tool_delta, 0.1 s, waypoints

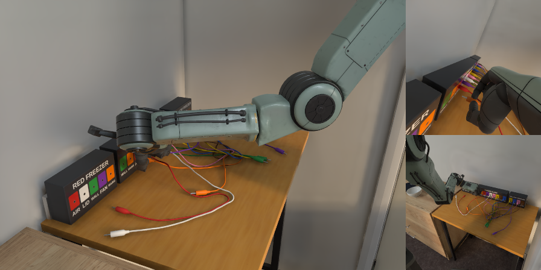R -144 438 795, -16 93 34, 32 -28 91, 0, tips 21 42 128, 25 66 131, 8 54 76, -13 51 67. Camera 494, 0 41 91, 100 0 0

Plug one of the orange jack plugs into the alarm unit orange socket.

R500504505497498505501t502509496i502490494m500500500r500500500
